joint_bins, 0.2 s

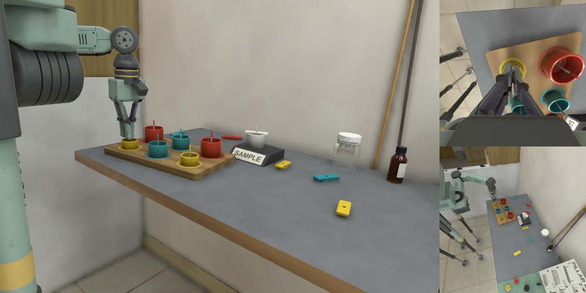R joints -93 96 79 137 78 93 54, 520 127 63, 0 0 -100, 98 -17 0, 1. Torso joints 600. Base. Camera -43 -545 273, 81 52 -27, 55 -83 6

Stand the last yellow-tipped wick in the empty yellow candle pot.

128 128 128 128 128 128 128 35 128 128 128 128
